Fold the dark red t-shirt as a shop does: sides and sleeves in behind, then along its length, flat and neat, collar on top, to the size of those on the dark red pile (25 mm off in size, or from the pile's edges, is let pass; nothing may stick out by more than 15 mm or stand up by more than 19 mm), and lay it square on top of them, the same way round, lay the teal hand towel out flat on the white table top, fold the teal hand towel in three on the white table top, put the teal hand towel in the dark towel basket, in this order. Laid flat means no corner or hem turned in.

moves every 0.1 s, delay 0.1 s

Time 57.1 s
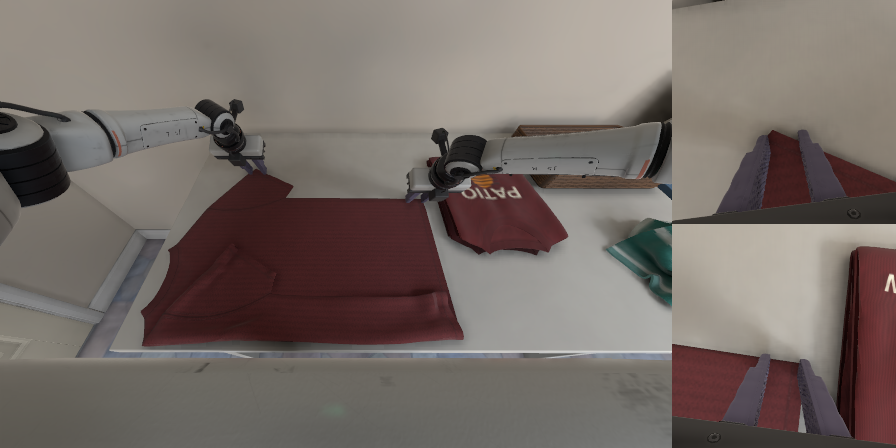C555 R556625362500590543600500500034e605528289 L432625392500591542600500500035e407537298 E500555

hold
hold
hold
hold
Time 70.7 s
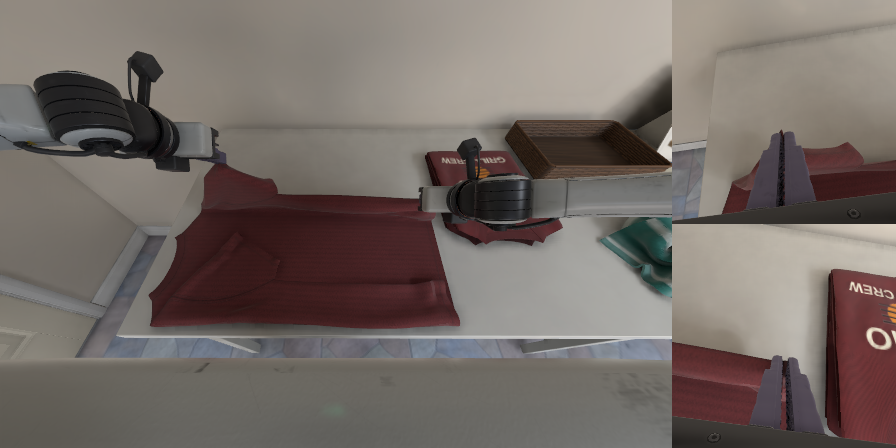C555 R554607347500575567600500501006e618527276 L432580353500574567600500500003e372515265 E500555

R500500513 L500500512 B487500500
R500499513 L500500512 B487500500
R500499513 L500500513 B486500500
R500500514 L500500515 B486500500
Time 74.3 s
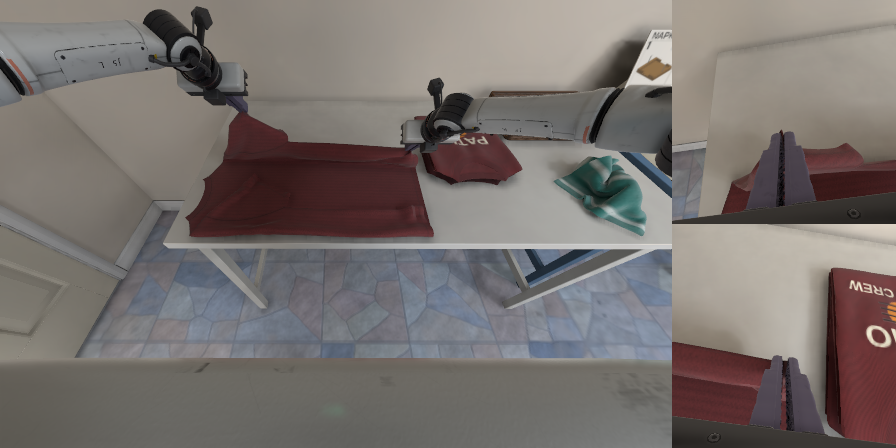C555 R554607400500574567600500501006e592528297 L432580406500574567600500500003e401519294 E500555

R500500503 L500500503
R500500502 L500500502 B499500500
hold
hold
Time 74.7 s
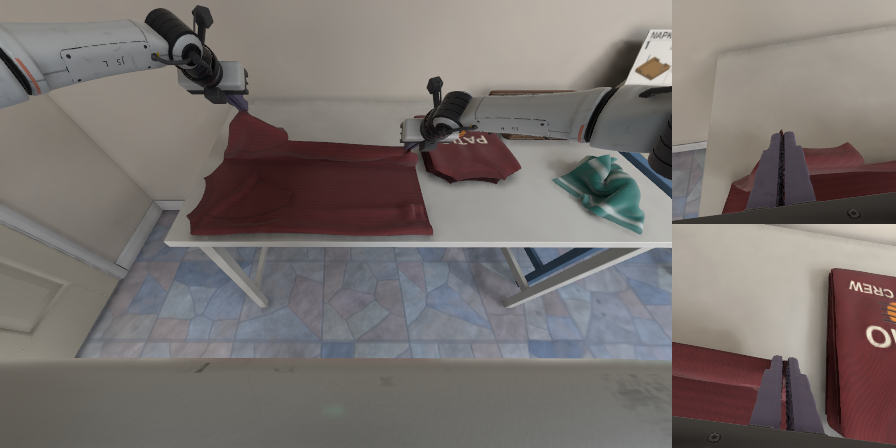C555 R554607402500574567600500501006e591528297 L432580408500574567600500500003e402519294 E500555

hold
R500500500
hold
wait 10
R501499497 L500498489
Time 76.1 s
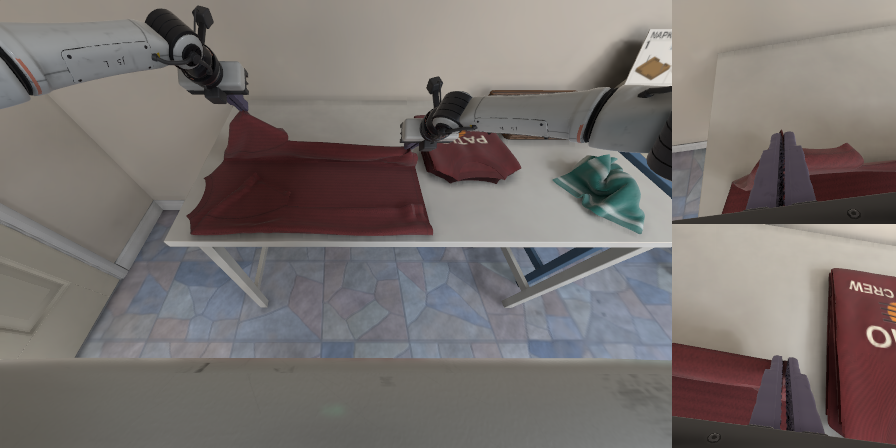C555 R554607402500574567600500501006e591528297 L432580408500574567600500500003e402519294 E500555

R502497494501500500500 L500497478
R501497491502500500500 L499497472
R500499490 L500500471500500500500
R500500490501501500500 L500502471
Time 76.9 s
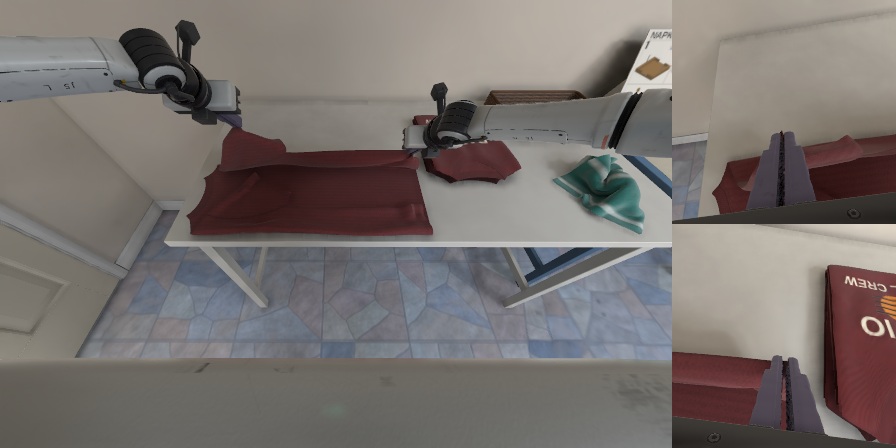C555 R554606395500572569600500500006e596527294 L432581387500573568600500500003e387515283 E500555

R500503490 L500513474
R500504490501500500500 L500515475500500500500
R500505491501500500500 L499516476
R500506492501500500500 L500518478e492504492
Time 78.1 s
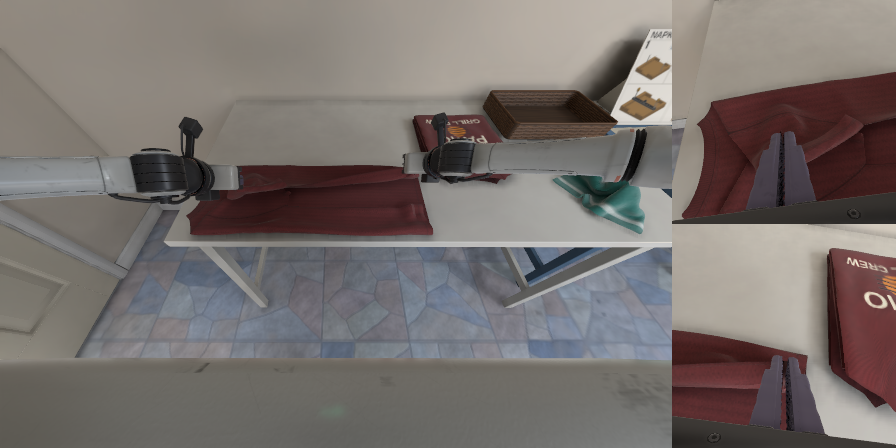C555 R554614384500569573600500500006e603532290 L432605359500571570600500500003e375527273 E500555

L500505498
R500500500
hold
hold
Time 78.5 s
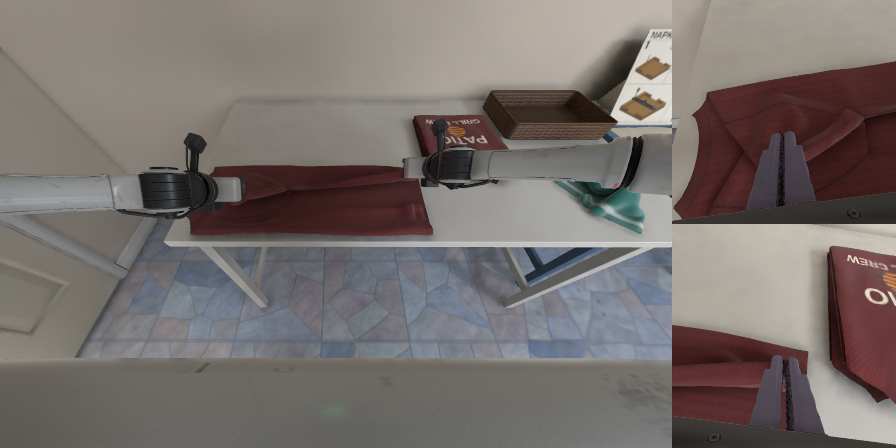C555 R554615383500568573600500500006e604533290 L432609357500571571600500500003e375529272 E500555

hold
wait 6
R500503500 L500507499
R501506499501500500500 L500513497501500500500
R501507499 L499515496
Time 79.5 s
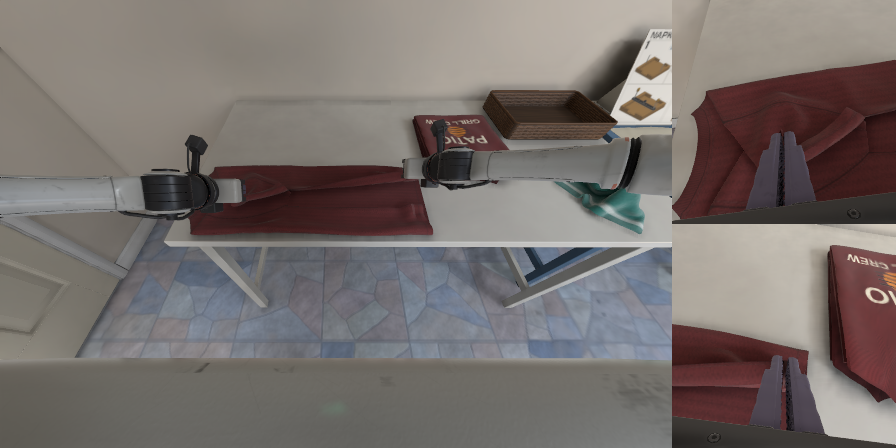C555 R554616383500568573600500500006e604533290 L432611357500571571600500500003e375530273 E500555

R501506499 L499512497
R501505499501500500500 L500509497
R501504499 L500506497501500500510
R501503499 L500504497501500500504
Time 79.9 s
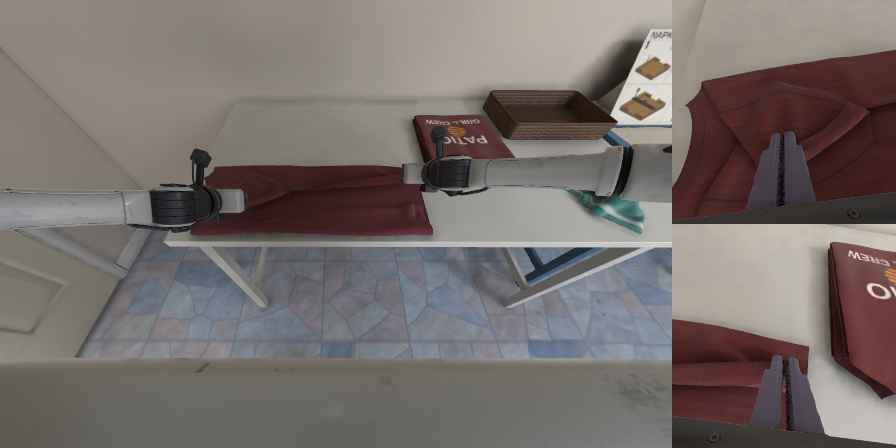C555 R555619382500567574600500500006e604536289 L432616355500570571600500500003e375533273 E500555

R500501499500500500506 L500502498500500500507
R501501499 L500501498
R501501499 L500501498
R501501498 L500501496
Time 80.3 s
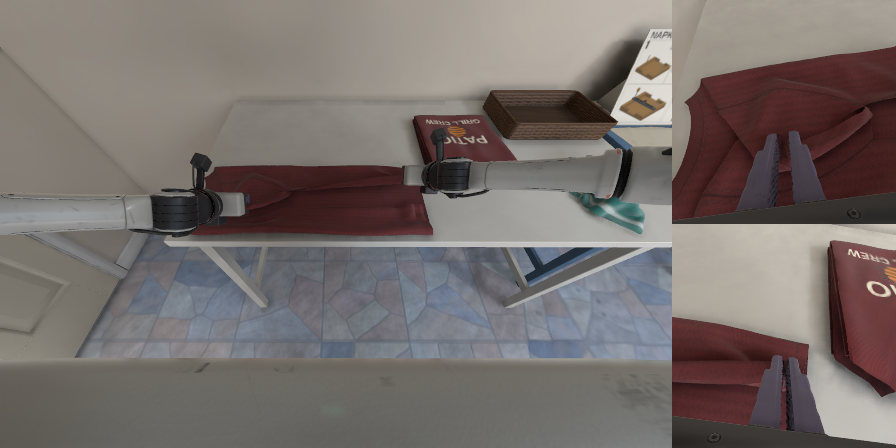C555 R555619382500567574600500500006e604536289 L432617355500570572600500500013e375534272 E500555

R501501497 L500501495
R501501495 L499501494499500500500
R501501494 L499500493
R502501494 L500500492e498496498
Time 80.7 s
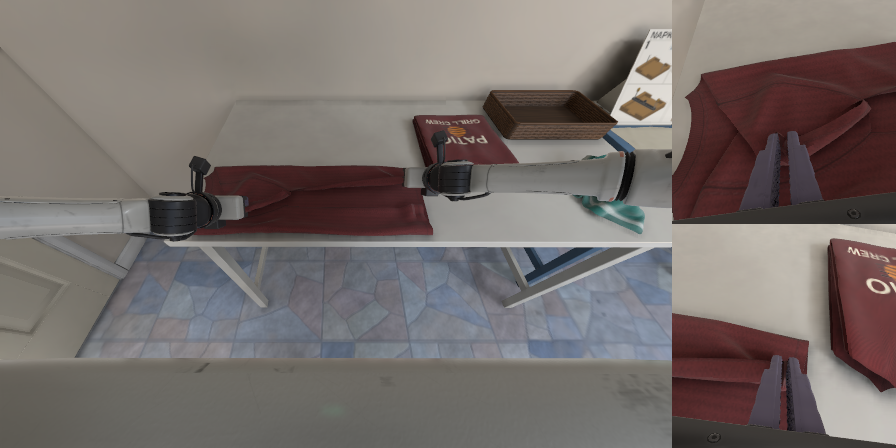C555 R555620380500567574600500500012e605537289 L432617352500570571600500500010e375534272 E500555

R501500493 L500500491499500500500e499498498
R501500492 L500500490e496499495
R501501492 L499501489
R501501491 L499501489499500500500
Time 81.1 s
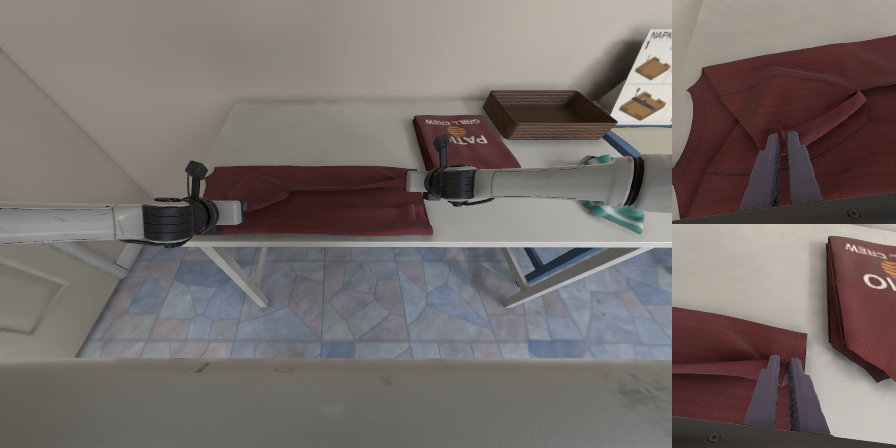C555 R556620377500567574600500500012e607537287 L431617348500571571600500500010e373534270 E500555

R501501492 L500501489
R500500492 L500500489e494506491
R501500492e503498498 L499500489499500500500e496508491
L499500493
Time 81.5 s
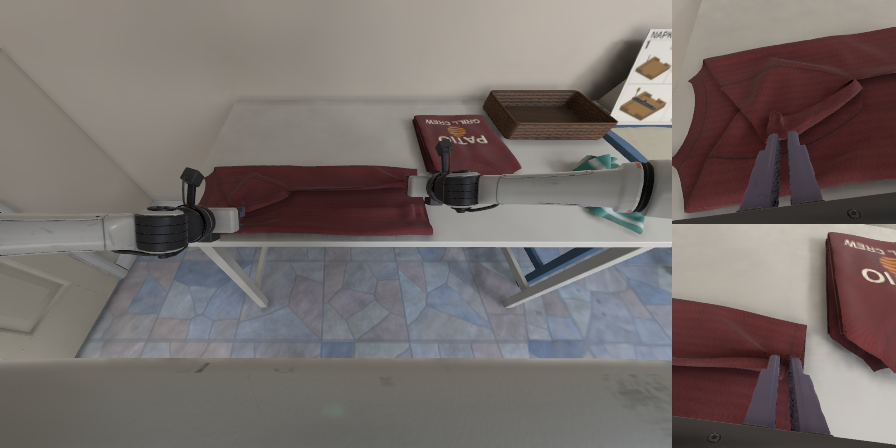C555 R556620373500567574600500500012e609537285 L431617343500572570600500500010e371535267 E500555

hold
hold
hold
R500501495 L500501496499500500500
R500501490499500500500 L500502491498500500500
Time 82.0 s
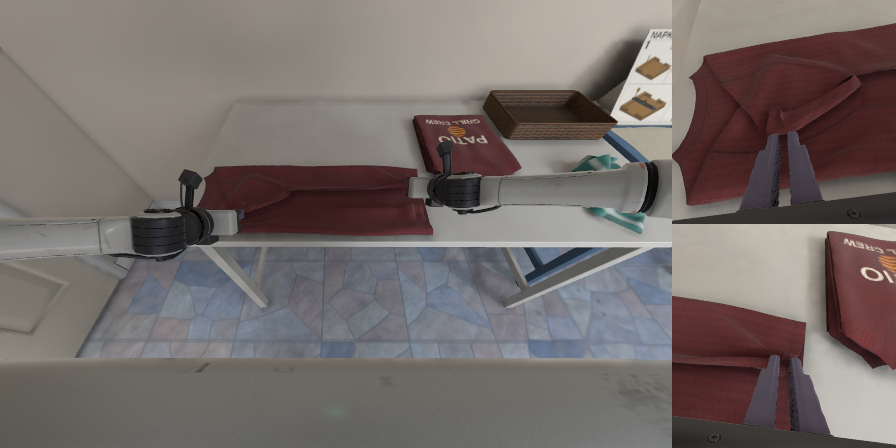C555 R557620373500567574600500500012e609536285 L431618342500572569600500500010e371536266 E500555

R500501489498500500500 L500502488497500500500
R500501490 L500501488497500500500
R501501490498500500500 L500501489497500500500
R501500491498500500500 L500501489496500500504
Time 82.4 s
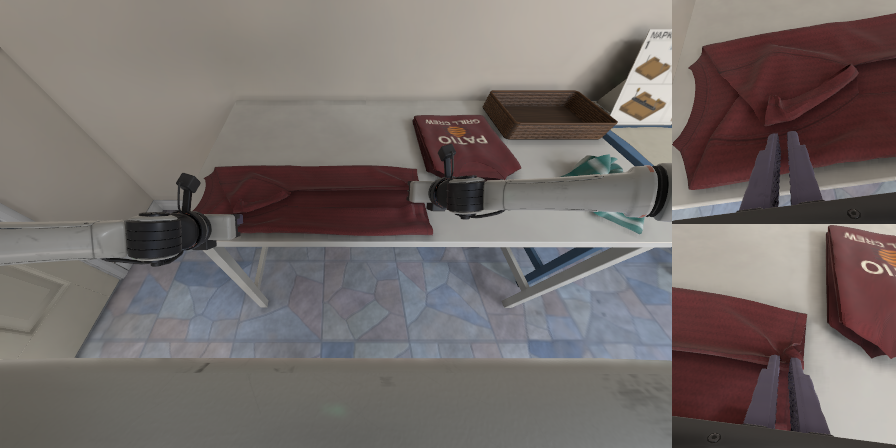C555 R556621368500568573600500500012e611536284 L431618337500575567600500500010e370535264 E500555

R500498492496500500500 L500499489495500500500
R500497492494500500503 L499497488494500500500
R500493492493500500500 L499494489493500500500
R500490492493500500505 L500492491493500500500
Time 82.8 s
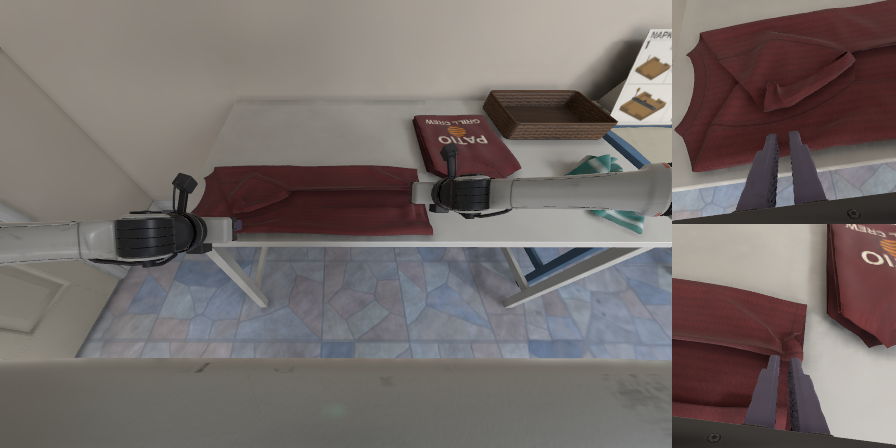C555 R557620364500572569600500500012e612534283 L431618332500579561600500500014e369534262 E500555

R500488493490500500500 L500490495492500500500
R500486492487500500500 L499488497490500500504
R499482492486500500500 L499484498489499500500
R498479492485500500505 L499481497489499500503
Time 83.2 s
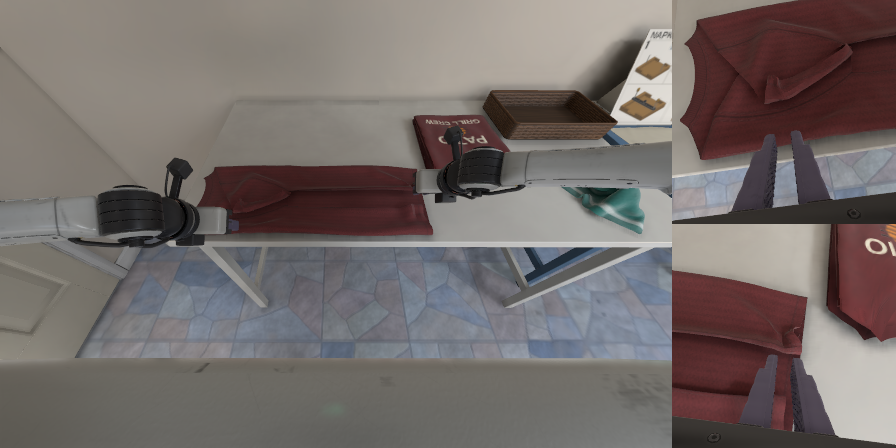C555 R557615361500582557600500500017e612526283 L431613329500586550600500500018e368530262 E500555

R498476492485500500500e491477504 L500478497489500500500
R498473492486500500500 L500475498489500500503
R498470492486500500500 L500471498489500500500e506482506
R497470493486500500500 L500471498490500500500
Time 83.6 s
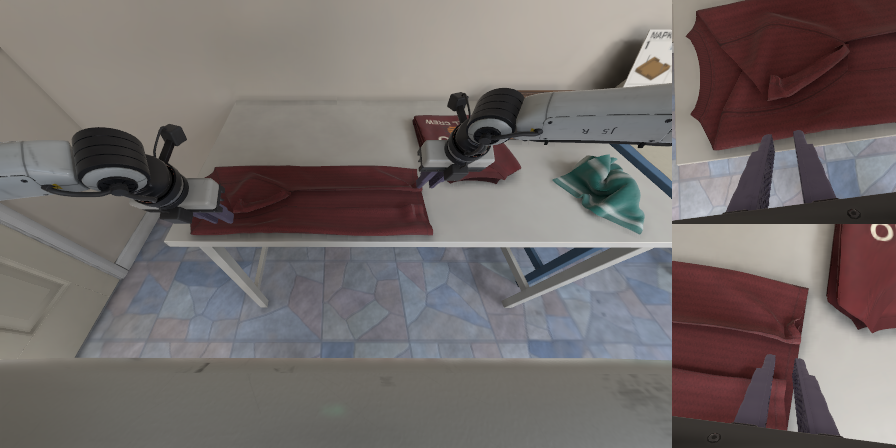C555 R556604358500592539600500501022e609517284 L431603328500593535600500501024e370524263 E500555

R497481495491500500500 L500482499494500500500
R499494498497500500503 L500495499497500500500
hold
hold
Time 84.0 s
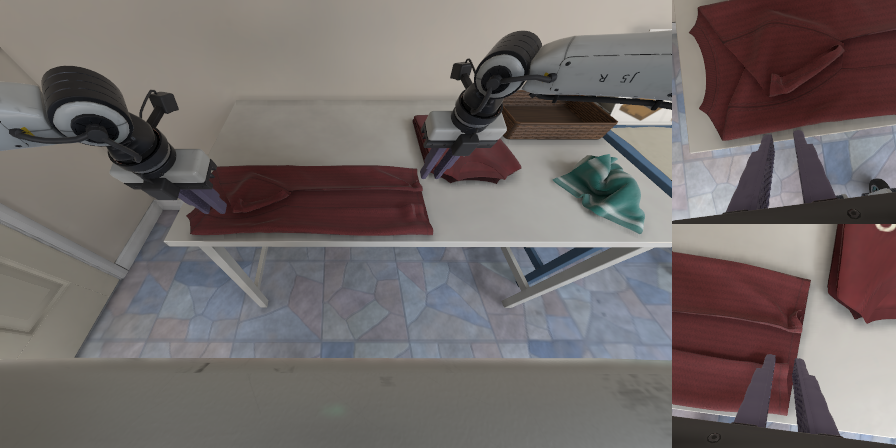C555 R555595355500597526600500501022e606513285 L431595328500597526600500500024e372519265 E500555

R500501500
hold
hold
L501505521497500500503
L502509542495500500504
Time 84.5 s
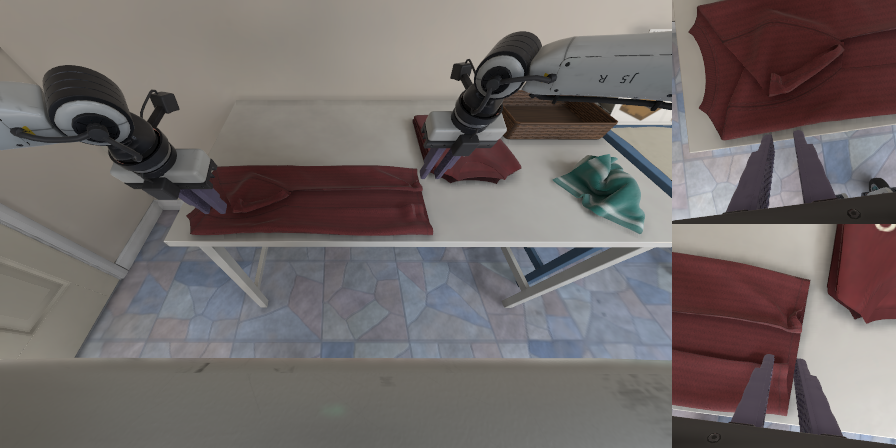C555 R555595355500597526600500501025e606513285 L431595328500597526600500500024e372519265 E500555

L503512547493500500500
L503512543493500500500
L502513538494500500500
L502514533494500500504e529507527
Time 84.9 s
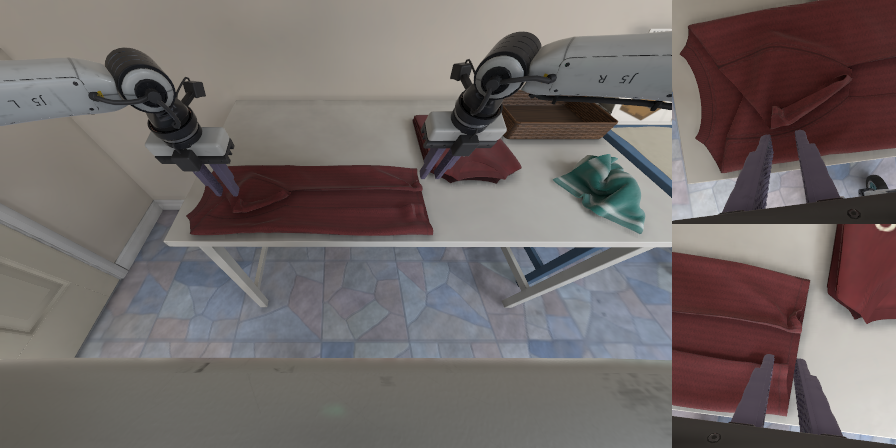C555 R555595355500597526600500501025e606513285 L431600346500599515600500501028e383520280 E500555

L502516528494500500500e529507524
L501517523495500500500
L501520519496500501500
L501524517498500501500
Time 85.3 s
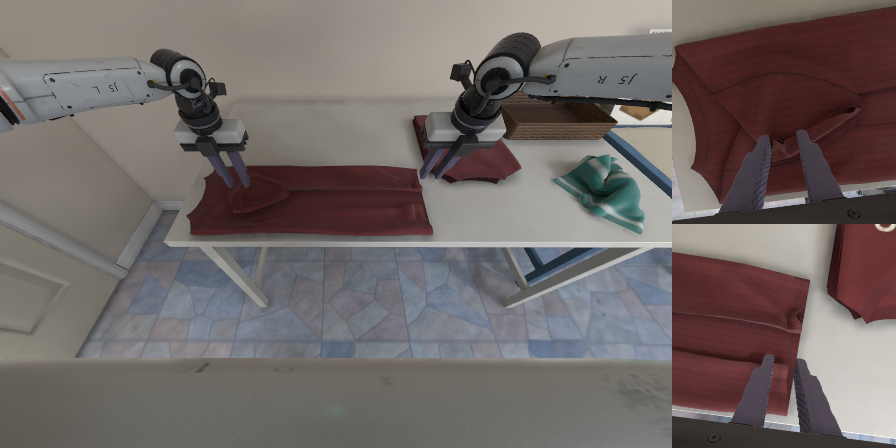C555 R555596355500597526600500501025e606513285 L432607359500600506600499501032e396524291 E500555

L501527514499500500500
L501527512499500500500
L501522509498500500500
L501516504
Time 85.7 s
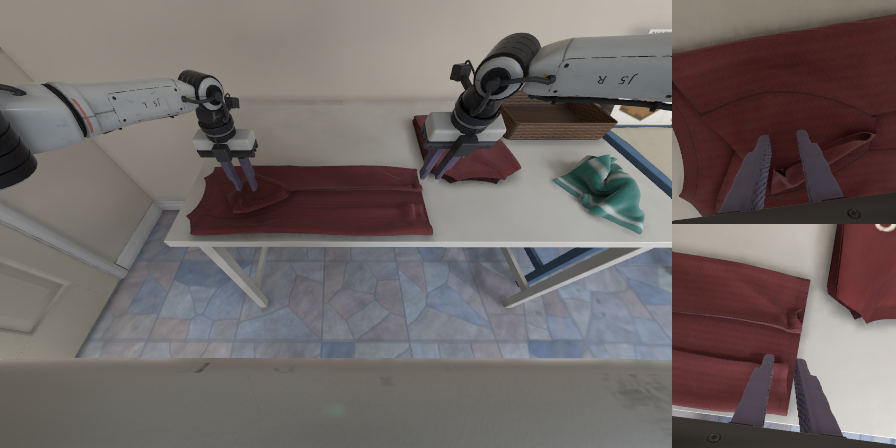C555 R555596355500597526600500501025e606513285 L433618365500600502600500500032e405532297 E500555

L501509496
L501503489500500500500
L500500483
L500500479
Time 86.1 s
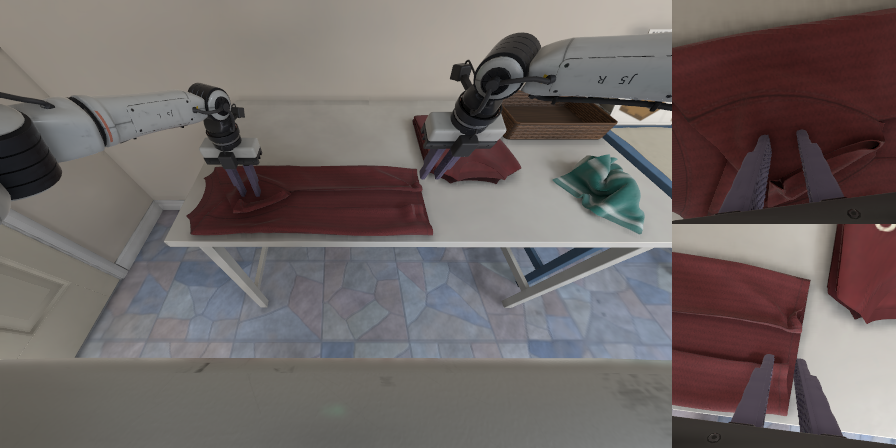C555 R555596355500597526600500501025e606513285 L433623364500600500600500500032e406534297 E500555

L501500479
L501500481
L502500482
L501500483
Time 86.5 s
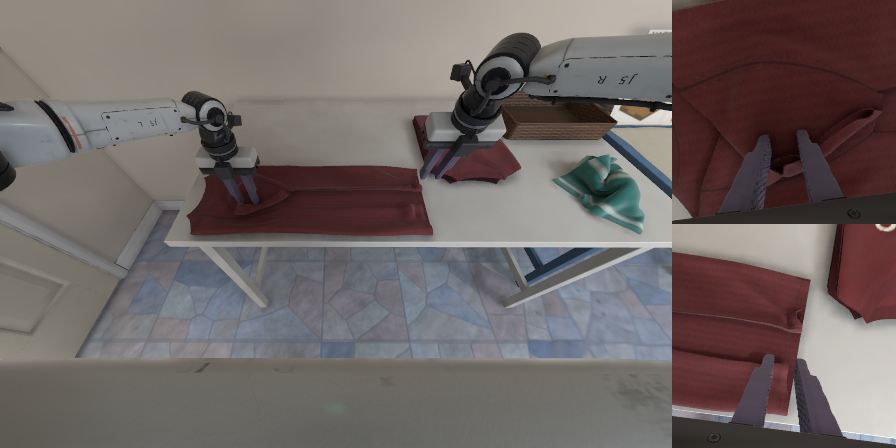C555 R555596355500597526600500501025e606513285 L434623355500600500600500500032e398532293 E500555

L501500483
L501501482
L501501482
L502500482e492494494
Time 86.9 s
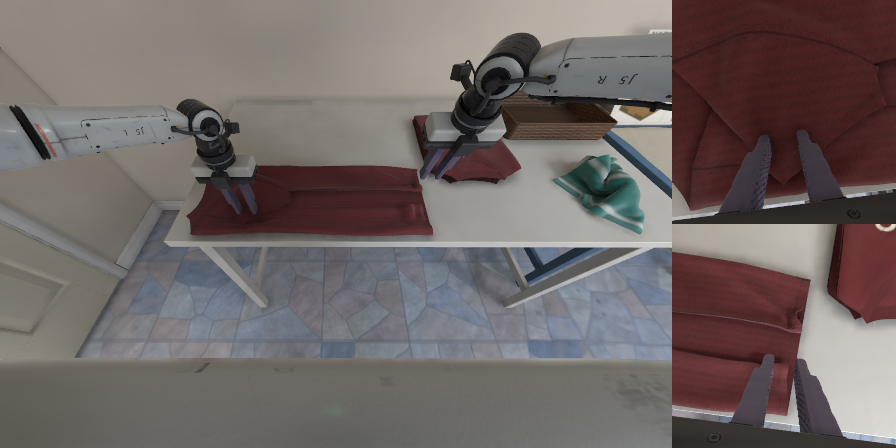C555 R555596355500597526600500501025e606513285 L434623347500600500600500501032e393531290 E500555

L502500483
L501500482
L500500482
L500500482
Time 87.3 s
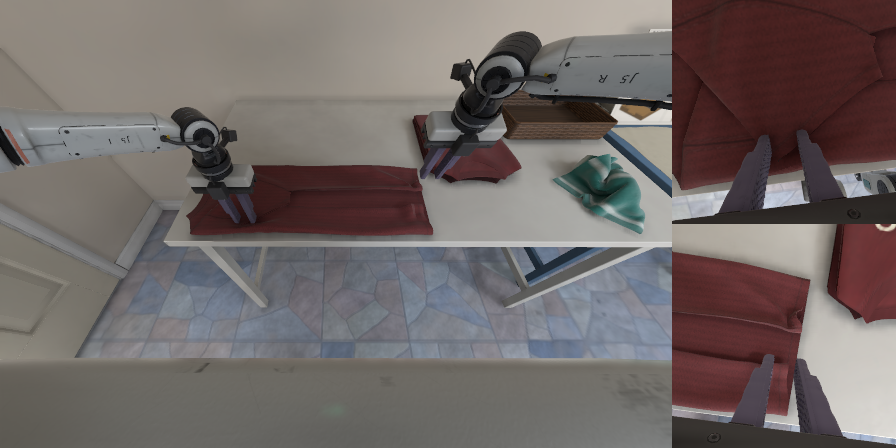C555 R555595355500597526600500501025e606513285 L435623339500600500600500501032e389528286 E500555

L500499480
L500498478
L500497480
L500495483
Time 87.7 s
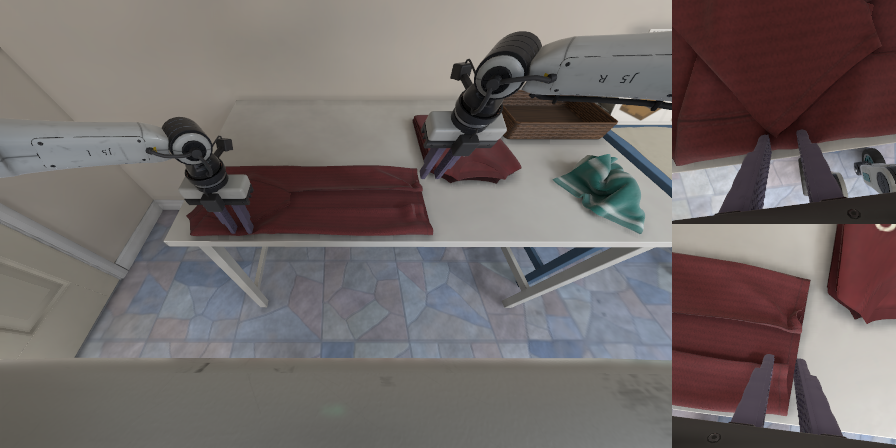C555 R555595355500597526600500501025e606513285 L435622331500600500600500501032e384527282 E500555

L500491487
L499487490
L499480492
L499473494
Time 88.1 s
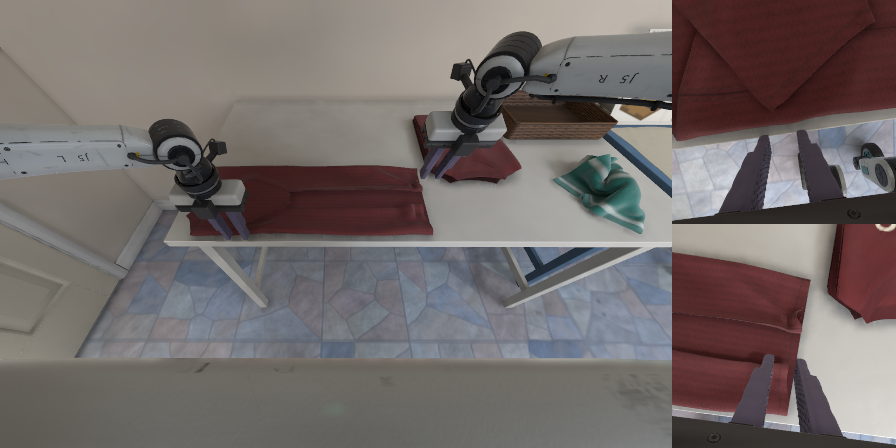C555 R555595355500597526600500501025e606513285 L435619324500600500600500501032e381526279 E500555

L499468496e496485493
L499467497e498483494
L499479498e498492496
Le500497499
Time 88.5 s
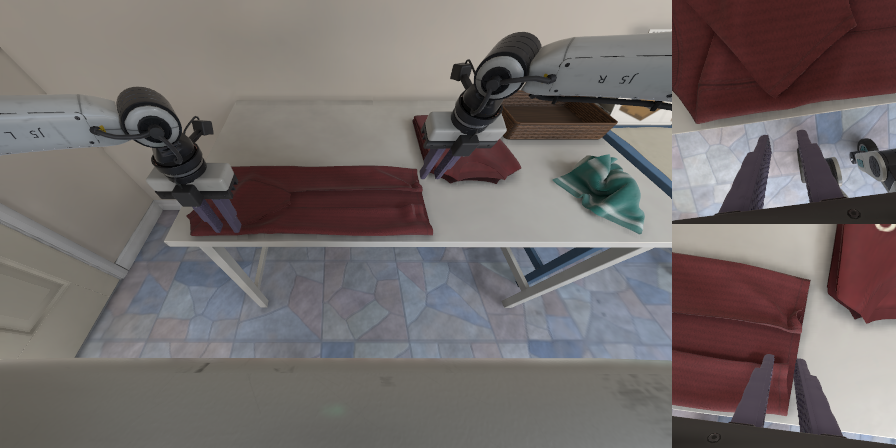C555 R555595356500597526600500501025e606513285 L435605322500600500600500501032e378520275 E500555

L500500500
hold
B500500499
B503500492
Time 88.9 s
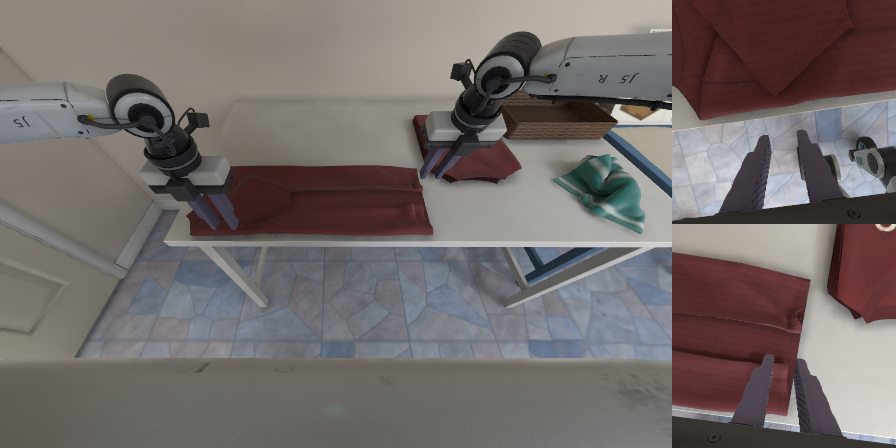C555 R555595355500597526600500501025e606513285 L434603322500600500600500500032e378519275 E500555

B509500478
L501501501 B515500462
R502501501 B520499449
R502501500500501500500 L501500501 B524498440
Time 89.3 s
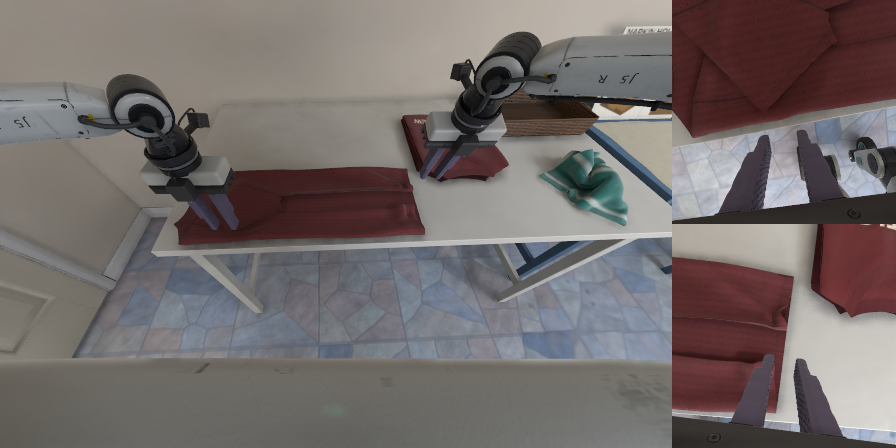C555 R556595356500597526600500501025e606513285 L435603322500600500600500500032e379519275 E500555

L501500501 B526498434
B526499431
B526499433
R500499499 B524498439
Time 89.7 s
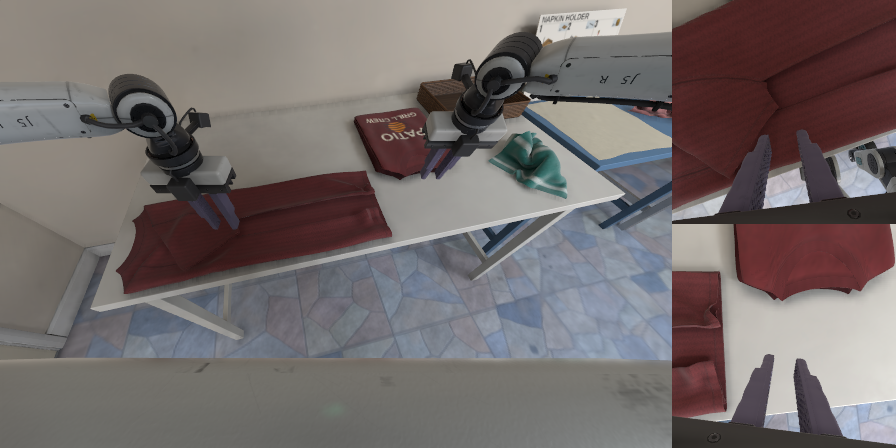C555 R556595355500596526600500500025e606513285 L435604322500600500600500500032e379519275 E500555

B520498447
B516499459
B510500473
R498500500 L498500499 B505500489
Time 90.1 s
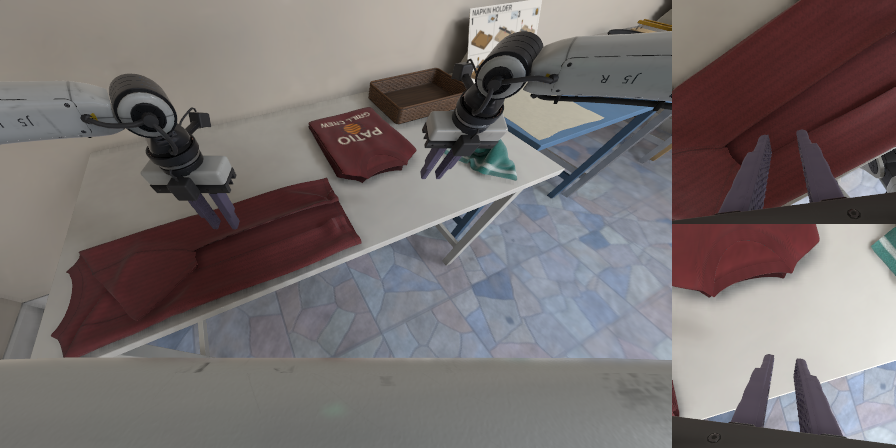C555 R556595355500597526600500500025e606513285 L435603322500600500600500500032e379519275 E500555

R498500500 B506500507
B516501526
R498500502 L499501501 B528501543
R498502503499499500500 L498502502 B537502555
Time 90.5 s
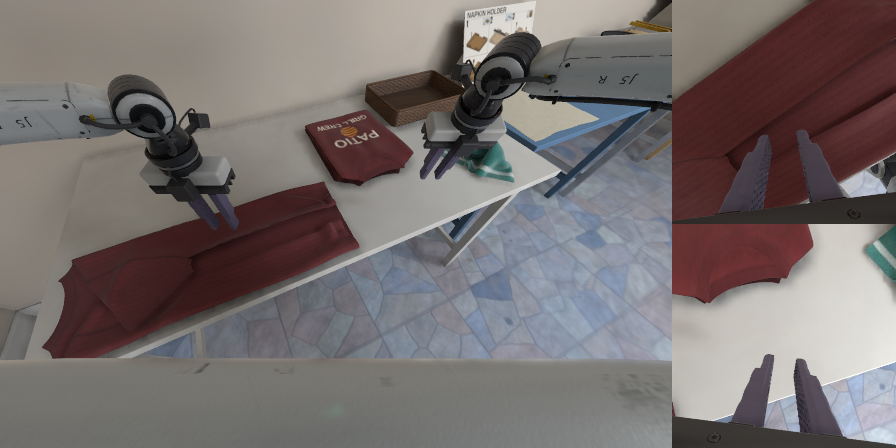C555 R555595356500596527600500500025e606513286 L434603323500600500600500501032e378519276 E500555

B540502560
R499500500 L499500499 B539502558
B534501550
B524501536
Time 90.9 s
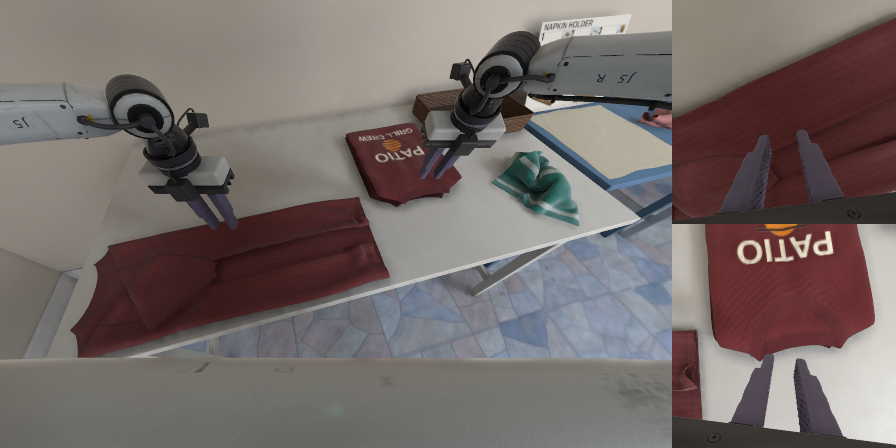C555 R555595356500597526600500501025e606513285 L434604322500600500600500501032e378519274 E500555

R501499499 L501499500 B511501517
R502498497
L502498499
hold
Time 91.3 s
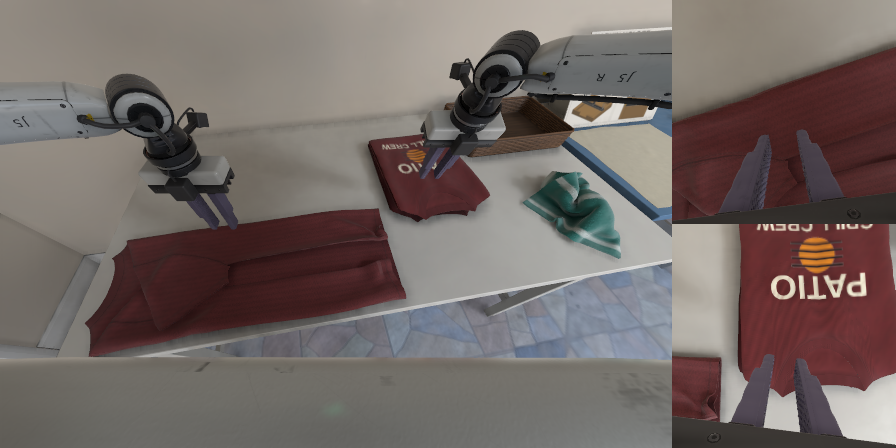C555 R555595355500597526600500501025e606513285 L434604322500600500600500500032e378519275 E500555

R500501501 L500501501
hold
hold
R490501496498499500500 L517500491500499500500
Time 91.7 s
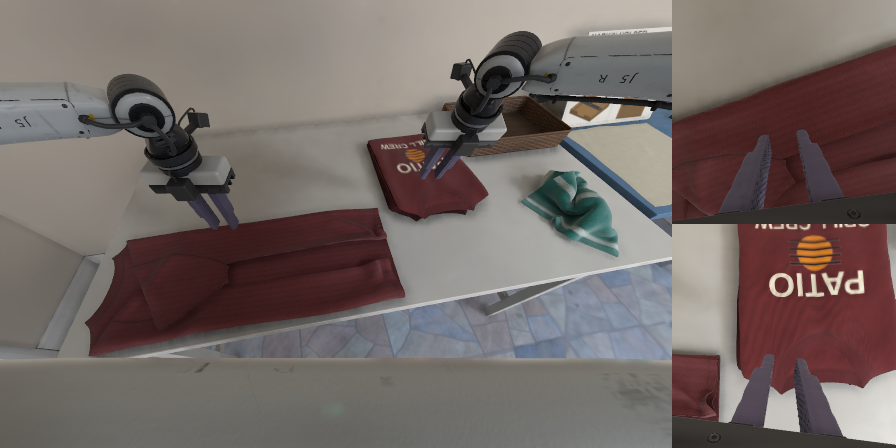C555 R555595355500597526600500501025e606513285 L434603322500600500600500501032e379519275 E500555

R480502493496498500503 L534500483500498500500
R477502492496497499500 L540500481500497500500
R478503492496497500504 L540500481500497500503
R479504492496497500500 L539501481500497500500e522494519
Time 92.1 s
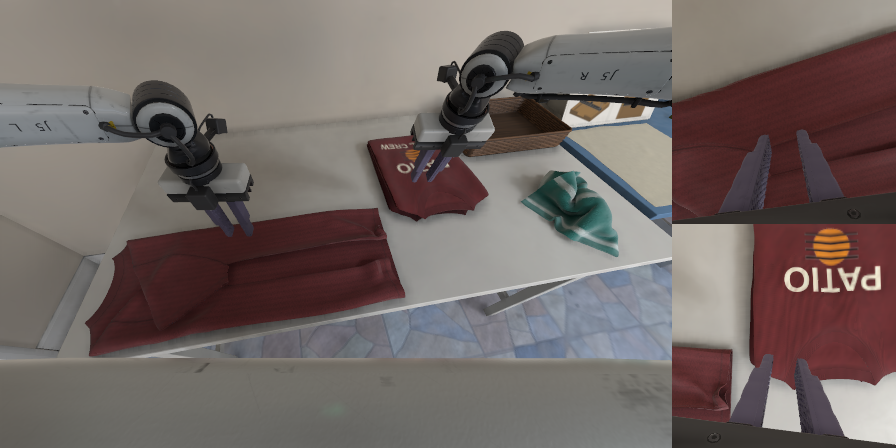C555 R549596353500598522600499504028e602513288 L446603317500600500600500503032e383518280 E500555

R481505492496497500500 L538501483e525493519
R481505492496498500500 L537500484499498499500
R482506493496498500504 L537500485499497499500
R483506494496497500500 L537501486500497500500
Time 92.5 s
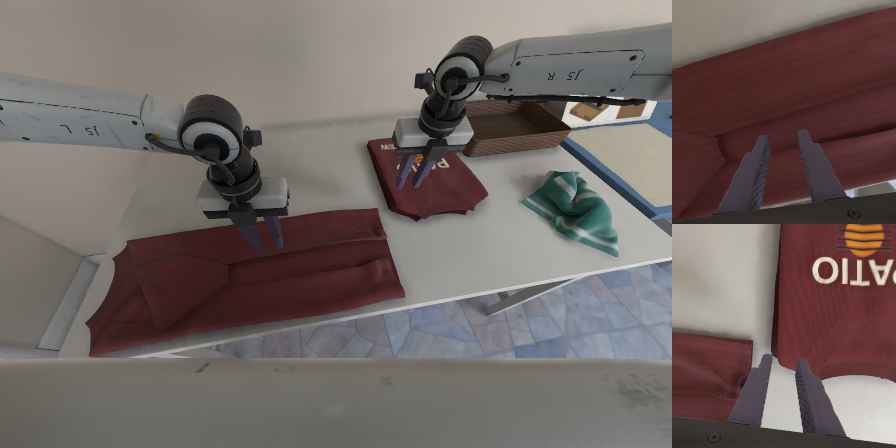C555 R540598349499599515600500508029e596513292 L463604309500600500600500507035e394515289 E500555

R484507494496497499500 L537501487500497500500
R486508493495497499500 L536500489500497499500
R487508494495497500503 L535501489500497499503e532497512
R488508495496497500500 L535501490500497499500
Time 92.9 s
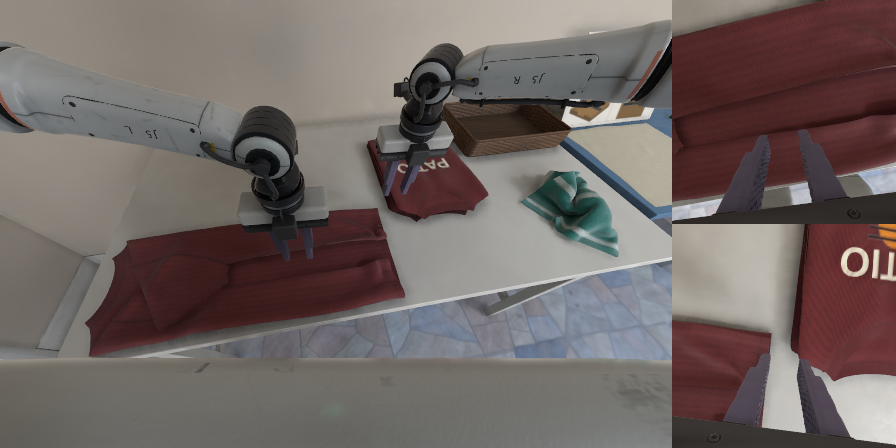C555 R533601346500600508599499512033e590515296 L480604303499600500599500512035e408515296 E500555

R489508495496497500500 L535501492
R489508495496497500500 L534501492500498500500
R491509496496498500500 L534502493500497500500
R492510496 L536504495
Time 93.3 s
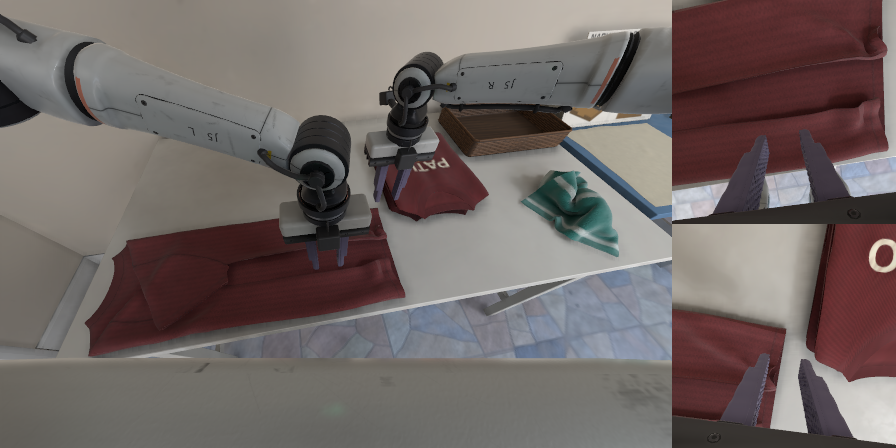C555 R528605344500600502599500517036e585518298 L495604299499600500599501516038e424515301 E500555

R493511497500500500503 L538507496
R494513497e493501503 L540512496
R494514497e493502503 L541516497
R494514498e495508503 L538518498
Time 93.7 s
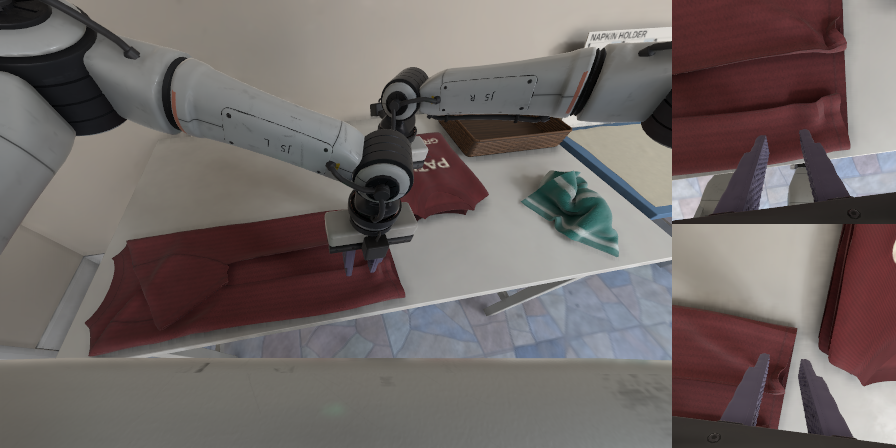C555 R524610342500600500599500517036e582520300 L512608297499600500598501518038e441518303 E500555

R495516498500500500503e495510503 L533519498
R496515499500500500503 L524518499
R498514500 L516517500
R499513500 L508515500
